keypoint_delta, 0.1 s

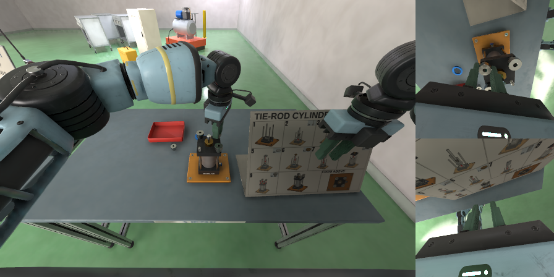R 311 283 224, -1 100 0, 100 1 -7, 26. L 35 327 359, 0 100 0, -41 0 -91, 25. Base. Head 0 45. Camera 503, 0 71 71, 100 0 0

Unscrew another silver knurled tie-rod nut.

R500500500 L501500499520500507480500494 B500500500
